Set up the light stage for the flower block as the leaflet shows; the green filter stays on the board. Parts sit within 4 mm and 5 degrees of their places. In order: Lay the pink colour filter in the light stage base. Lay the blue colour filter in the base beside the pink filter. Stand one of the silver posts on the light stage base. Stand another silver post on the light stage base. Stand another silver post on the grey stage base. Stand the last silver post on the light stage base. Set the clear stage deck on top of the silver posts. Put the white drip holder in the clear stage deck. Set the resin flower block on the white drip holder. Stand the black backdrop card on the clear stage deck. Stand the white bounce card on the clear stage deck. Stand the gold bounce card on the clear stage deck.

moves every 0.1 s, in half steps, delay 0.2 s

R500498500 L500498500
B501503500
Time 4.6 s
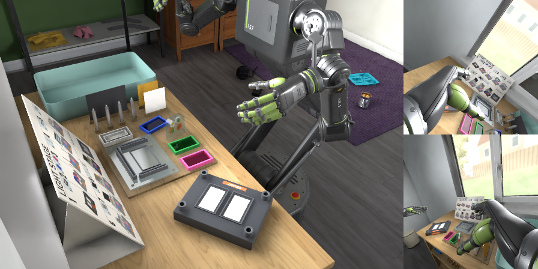C538 R475610573535553422429461442096t515488623i521606624m504606625r487607622l472604602e483660663 L523622446412535531533500595096t515512623i521394624m504394625r487393622l472396602e600672483

B502511501
B504522502
B506533502
R506498490 L506504490 B509542503
B510550504
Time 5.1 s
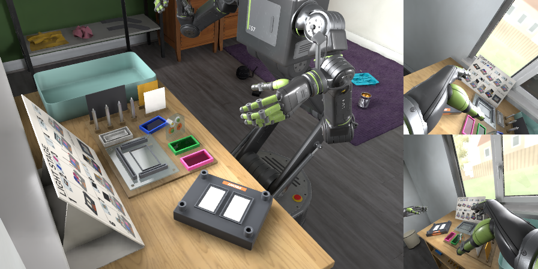C538 R477610568535552422429461442096t515488623i521606624m504606625r487607622l472604602e485660659 L526622441411536530532500595096t515512623i521394624m504394625r487393622l472396602e602672479

B511556504
B512559504
B512563505
B512562505
B512561504
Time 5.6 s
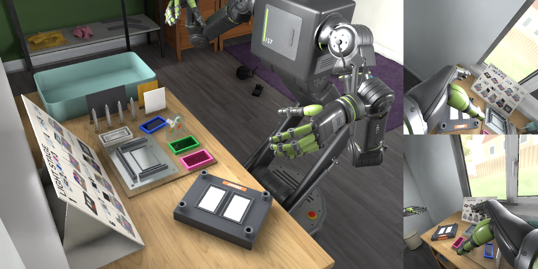C538 R488610538536553423430461440096t515488623i521606624m504606625r487607622l472604602e494660632 L540622412411535529531500595096t515512623i521394624m504394625r487393622l472396602e614672454

B511556504
B510550504
B508542503
B507533502
B505523502
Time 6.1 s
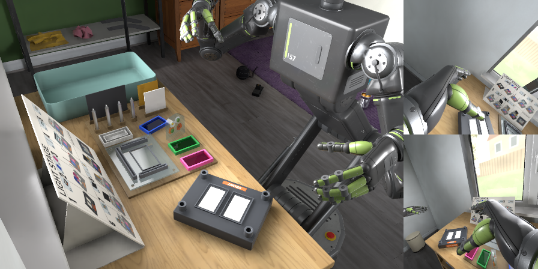C538 R502610507537553424431461439096t515488623i521606624m504606625r487607622l472604602e506660601 L555623383411535528529499596096t515512623i521394624m504394625r487393622l472396602e629672425

B503513501
hold
hold
hold
hold
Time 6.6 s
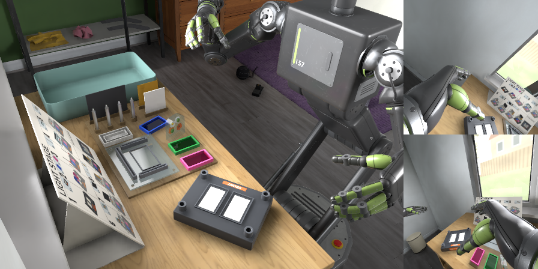C538 R505610500538553424431461439096t515488623i521606624m504606625r487607622l472604602e510660591 L558622375411535527529500596096t515512623i521394624m504394625r487393622l472396602e634672415

hold
hold
hold
hold
hold
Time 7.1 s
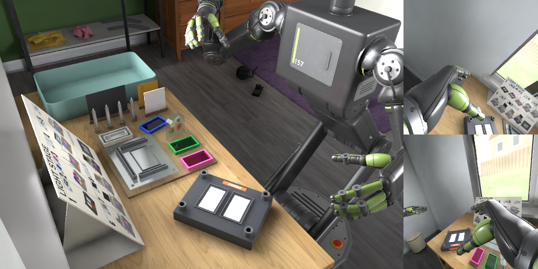C538 R505610500538553424431461439096t515488623i521606624m504606625r487607622l472604602e510660591 L558622375410535527529500596096t515512623i521394624m504394625r487393622l472396602e634672415

Ri499500500m500493500r500499500
Ri497500500m500467494r500480501l501492504
Ri495500500m501445473r501448487l503463506
Ri495500500m502450457r502438457l507439486
Rm502473461r502459447l506447460
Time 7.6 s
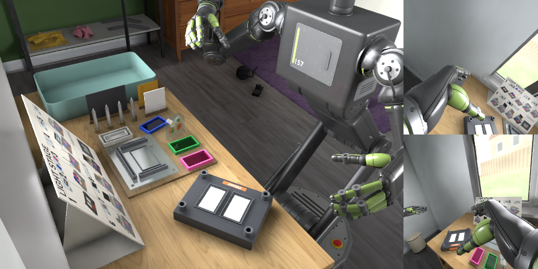C538 R505610500538553424431461439091t515488623i519606624m504583622r487593623l472599605e510660591 L558622375410535527529500596096t515512623i521394624m504394625r487393622l472396602e634672415

Rl504474456
Rm501497492r501499488l500497474
Rm500500495r501500498l500500492
Rm500500496r500500498l501500498
Rr500500496l501500496
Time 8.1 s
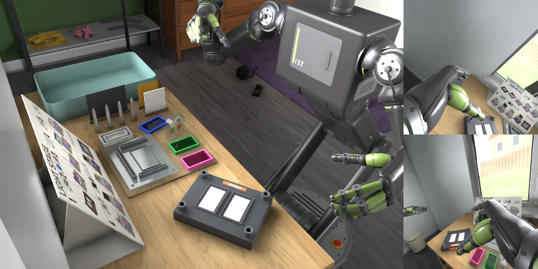C538 R505610500538553424431461439072t515488623i515605624m506543578r490540570l478539564e510660591 L558622375410535527529500596096t515512623i521394624m504394625r487393622l472396602e634672415

Rr500500498l500501497 Li499500500m500508500r500503501
Rr500500499 Li497500500m500530494r500525500l501510505
Rl500500499 Li495500500m501553474r501555484l504540505
Li495500500m502550454r502558458l507562483
Lm502529458r502537446l506551456
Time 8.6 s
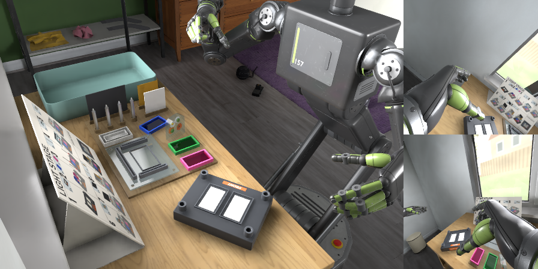C538 R505610500538553424431461439072t515488623i515605624m506543574r490540567l479539560e510660591 L558622375410535527529500596092t515512623i519394624m504416622r487410623l472402606e634672415

Lm501509476r501512463l503523457
Lr501501485l500502474
Lm500500498l500500494
Lm500500499r500500499l501500498
R500500500500498496500t500501500 L500504500499502497500t500499500i500505501r500500499l501499498
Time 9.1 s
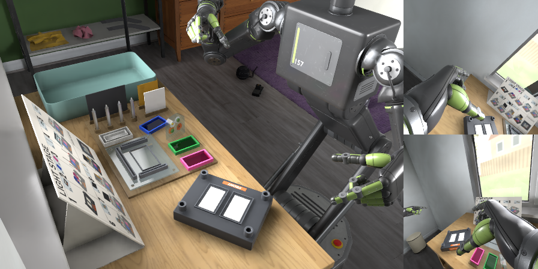C538 R505610500538553424431461439072t515488623i515605624m506543574r490540567l479539560e510660591 L558622375410535527529500596072t515512623i515395624m506457575r490460567l478461562e634672415

R500500500500492485500 L501520498493506491500t500494502i500510503m500500499r500500498l500499497
R499504497497486471500t500501500i500499500 L499538497484514481500t500494501i500508501r500500499
R498508495494478455500 L497544503470524473500t500490503i500509502
R497512492495474442500t500501501i500498501 L499544508459532469500t500499500i500499499
R497514490495472436500 L500540511452536468500t500497500i500502500
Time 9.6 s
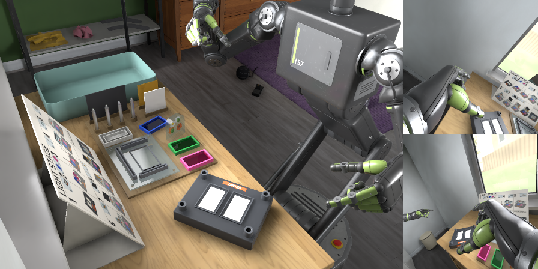C538 R505611500551544426430471434070t515489623i515605624m506543574r490540567l479539560e510661590 L558628375417546530536505593061t515506624i515404626m506456574r490460566l478461559e636672415

R499516491496476434500t500502501i500498501 L503536510451538472500t500492499i500508499
R499516491499480433500 L503532510452540475500t500490500
R499516491501484434500t500503501i500498501 L503530510451542476500t500490499i500510499
R499516491501486432500t500501500i500499500 L504528510451544478500t500491500i500505500
R501518492501490432500t500502501i500498501 L504526510452546481500t500490500i500506500
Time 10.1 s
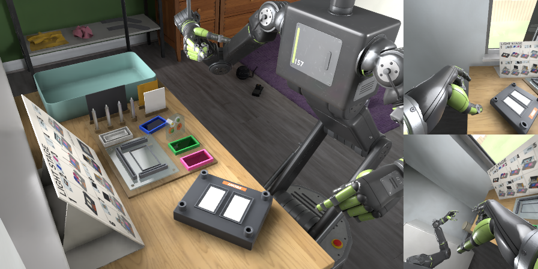C538 R506613498580501441441509420067t515491624i515603625m506543574r490540567l479539560e514668585 L560640377444578527569527567046t515496625i515414625m506456574r490460566l478461559e644666412

R500518494499494433500t500501500i500499500 L505524509453546483500t500491500i500506500
R500518494495494431500 L505524509453546483500t500490500i500511500e506486490
R502516494490496432500 L508524507454546486500t500492500i500505500
R503516493488498433500i500498500 L506522507455548489500t500491500i500511500
R503516493485498434500t500504501i500493501m500500499r500501499l500500499 L507522505454550491500t500495500i500505500
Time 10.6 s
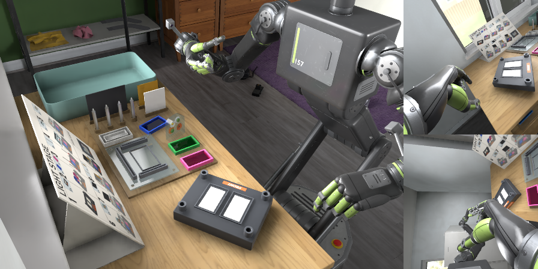C538 R505615496569449448465539415064t515493624i515600625m506543574r490540567l479539560e526675583 L562649379466594507593532517025t515481625i515426625m506456574r490460566l478461559e648660408

R503514493485496434500t500501500i500499500m500501500l501500500 L507522505454552491500t500496500i500505500
R504514491484494431500m500500501l500500501 L507522505456552491500t500497499i500503499
R504512491486494432500i500501500m500500501l500500501 L507520505457552494500t500489497i501512497m500500498r500500499l501500499
R503512493488492433500t500504501i500494501m500500499l500500499 L507518505458554496500t500499500i500501500m500500501r500500501l501500500
R501512492488490433500t499500500i500499500m500500499l500500499 L505518504460554497500t501491498i501508498m500500499r500500499l500500499
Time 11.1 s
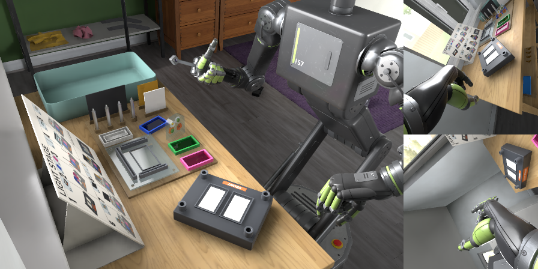C538 R504618494525412459495541409061t515495625i515598625m506544575r490541566l479539560e546683580 L564655379472594482590520461013t515473624i515433625m506456574r490460566l478461559e651657406

R499512491490488432500t500507501i500493501m500500499r500500499 L503516503467546498500t500503501i500497501m500500501r500500501l500500501
R498512488497486432500t500500499i500502499m500500501r500499500l500500501 L503510503475536499500t499503501i499497501m500500501
R494514487504482435500t500507501i500492501m500500499r500500499l500500499e491480550 L501504503485520500500
R492516488512480438500t500498499i500503499m500500501r500500501l500500501e452466573 Lt500503501
R487518489523480447500t500505500i500494500m500500499r500500499l500500499e409444593 Lt500501500
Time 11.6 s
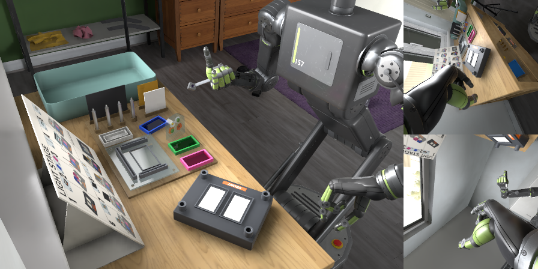C538 R502621491471411465527528408054t515499625i515593626m506544574r490540565l479539559e560684581 L566659379462587468566501425009t515471624i516436625m506457574r490460566l479461560e652654405

R484520487532480457500t500497499i500504499m500500501r500500501l501500501e372416600
R482518486535484466500t500503500i500496500m500500499r500500499l501500499e353388588
R480518486535488471500t500498499i500504499m500500501r500500501l500500501
R480518486534490473500i500502500
R481522484529494464500
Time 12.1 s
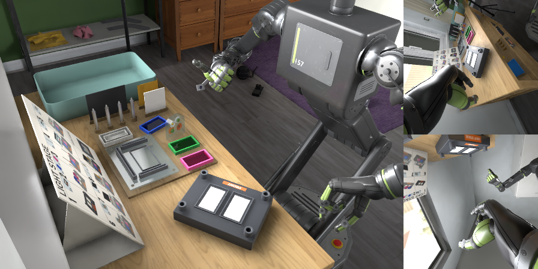C538 R498627485447442438554532423050t515502625i515590626m506544574r490540565l479539559e534666603 L565659379462586467565500424011t515472624i515435625m506457574r490460566l479461560e652655405

R480526481522500449500t500501500i499500500e415398492
R485526479519502445500t500501500i500499500e440436478
R494522478521500452500e450452474 L500498500
R500518478521500457500t500501500i501499500e457462472
R503518477522502455500t500505500i500497500m500500499l501500499e461474469
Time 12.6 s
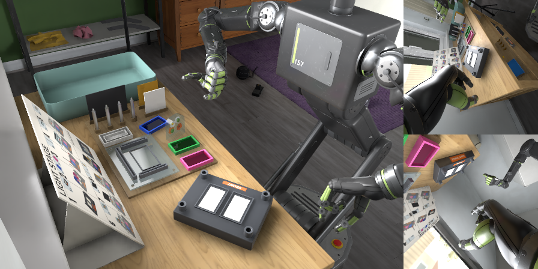C538 R493636479434483427569524432052t515501624i515592626m506544575r490540566l478539560e506635607 L565659379462586467565500424011t515472624i515435625m506457574r490460566l479461560e652655405

R503522475524502449500t500501500i500499500l501500500e460476460
R501528475528504446500t500501500
R499530476531510443500t500499500
R496532477532514442500t500503500i500498500
R496534477534518440500t500507500i500494500m500500499r500500498l500500499
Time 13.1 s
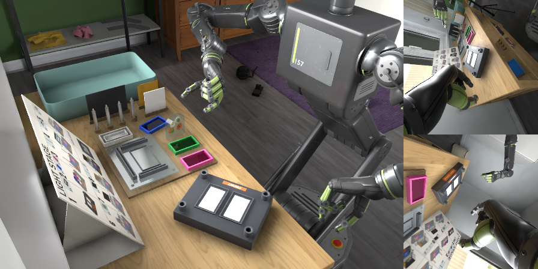C538 R493644473434530431574508433049t515504624i515591626m506544574r490540566l479539560e495627597 L565659379462586467565500424011t515472624i515435625m506457574r490460566l479461560e652654405

R497532480538520442500t500502500i500499500m500500501r499500500l500501500
R498528482538524446500t500499500m500500501l500501500
R497530486537524450500t500498500i500501500r500500501l500500501
R498532488534524458500
R498538493526518472500t500502500
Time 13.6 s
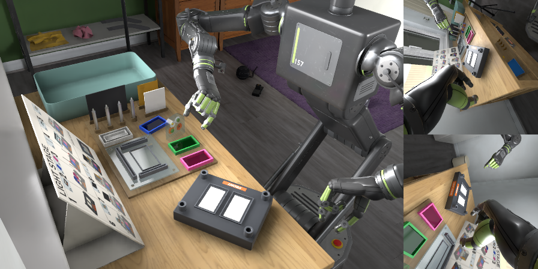C538 R492656468453580462560497420045t515506624i515589626m506544574r490540566l479540560e485627580 L565659379462586467565500424011t515472624i515435625m506457574r490460566l479461560e652654405

R501552498514510486500t500507500i500494500m500500499r500500499l500500499
R499566502t500502500i500499500m500500499r500500499
R501572503t500498500m500499500r500500501
R501568503m500500501r500500501
R501554503e507516505
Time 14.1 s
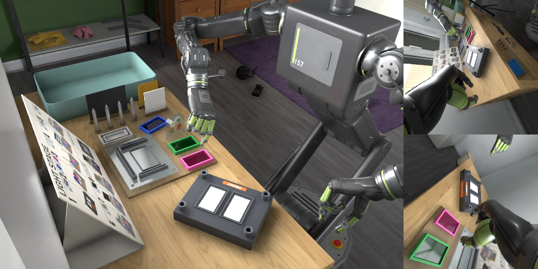C538 R492670467466592480551500414040t515510624i515585626m506544574r490540565l478539559e483631570 L565659379462586467565500424011t515472624i515435625m506457574r490460566l479461560e652654405

R501536503
R499518502
R501508503
hold
hold
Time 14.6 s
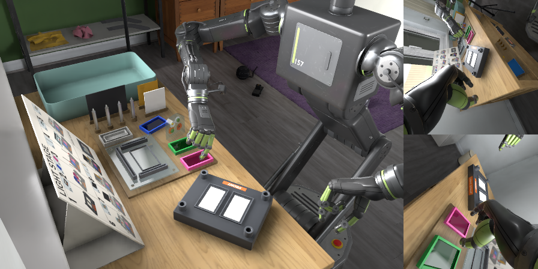C538 R492681467466592480551500414044t515507624i515587626m506544575r490540566l478539559e485636571 L565659379462586467565500424011t515472624i515435625m506457574r490460566l479461560e652654405

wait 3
R501496503 L500496504
R500496504
L503496503
hold
hold
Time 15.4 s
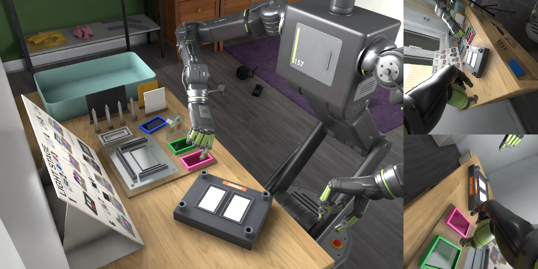C538 R492681468466592480551500414044t515507624i515587626m506544575r490540566l478539559e485636571 L565659379462586467565500424011t515472624i515435625m506457574r490460566l479461560e652654405

R505508498498498499500t500502500i500498500
R509518493t500505500i500496500m500500499r500500499
R509524495t500502500i500499500
R505526498t500506500i500495500
R501524503t500504500
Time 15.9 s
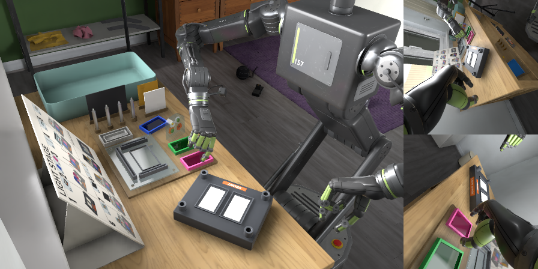C538 R494684467466592479552499414040t515509624i515584626m506544574r490540566l478539559e485637571 L565659379462586467565500424011t515472624i515435625m506457574r490460566l479461560e652654405

R501520503r500500501
R501510503t500503500i500495500m500500501
R501504503t500499500i500495500
Rt500504500m500500499r500500499
Rt501511499i501490499m500500497r500500497l501500498
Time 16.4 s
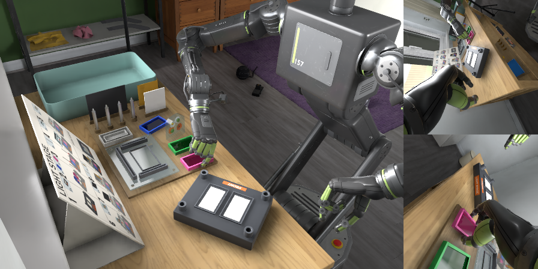C538 R494689466466592479552499414034t515513624i515580626m506544574r490540566l478539559e486640570 L565659379462586467565500424011t515472624i515435625m506457574r490460566l479461560e652654405

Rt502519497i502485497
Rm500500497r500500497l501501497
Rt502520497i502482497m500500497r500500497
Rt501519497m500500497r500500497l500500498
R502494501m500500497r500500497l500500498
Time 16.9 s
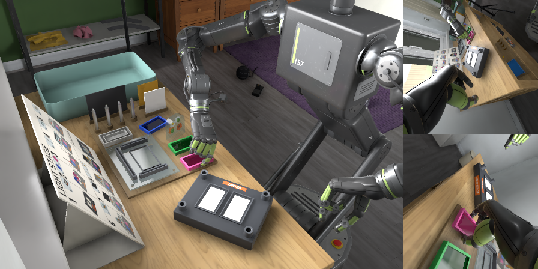C538 R494689466466592479552499414031t515515624i515578625m506544571r490540563l479540556e486640570 L565659379462586467565500424011t515472624i515435625m506457574r490460566l479461560e652654405

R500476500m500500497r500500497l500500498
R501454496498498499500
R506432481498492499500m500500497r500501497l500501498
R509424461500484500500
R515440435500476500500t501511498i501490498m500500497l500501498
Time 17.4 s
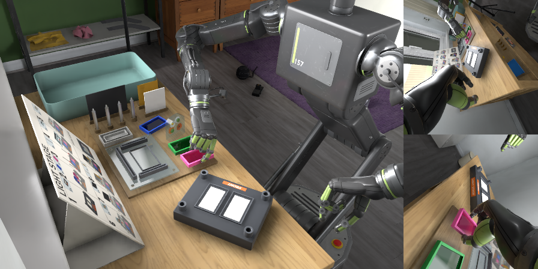C538 R494683466467592478553498415019t515523623i516569624m506544566r490540559l479540553e486638570 L565659379462586467565500424011t515472624i515435625m506457574r490460566l479461560e652654405

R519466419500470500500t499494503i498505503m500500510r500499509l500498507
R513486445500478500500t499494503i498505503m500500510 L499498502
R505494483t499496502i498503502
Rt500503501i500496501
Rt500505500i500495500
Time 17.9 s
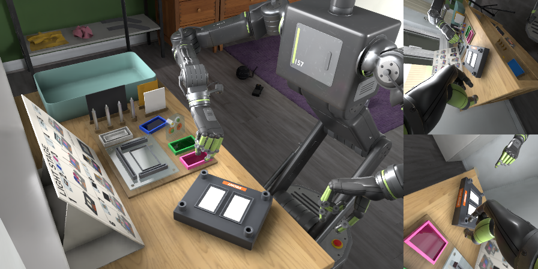C538 R498673450472592472568499427010t515529624i516564625m506543573r490539565l478539558e482634553 L565659379462587467565500424011t515472624i515435625m506457574r490460566l479461560e652654405

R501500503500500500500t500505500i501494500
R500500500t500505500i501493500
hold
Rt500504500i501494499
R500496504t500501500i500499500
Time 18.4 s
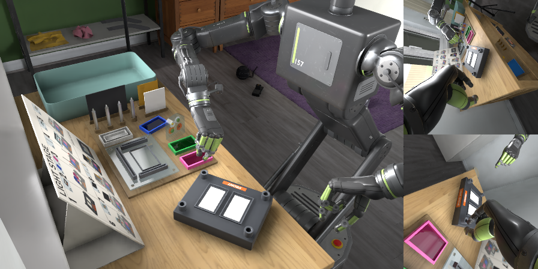C538 R498673450472592472568499427000t515536624i516556626m506544574r490540566l478539559e482634553 L565659379462586467565500424011t515472624i515435625m506457574r490460566l479461560e652654405

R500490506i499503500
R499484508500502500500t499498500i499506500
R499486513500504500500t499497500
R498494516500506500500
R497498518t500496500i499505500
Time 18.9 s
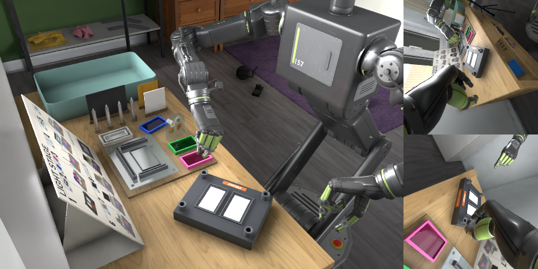C538 R498671451471592472568499426000t515537624i516556626m506544574r490540566l478539559e482634554 L565659379462586467565500424011t515472624i515435625m506457574r490460566l479461560e652654405

R498500516500504500500i499503500
R496500516500506500500t500495500i499506500
R496502516t500497500i499503500
R498502516498504499500t500494500i499506500
R498502516498506499500t501497500i500503500
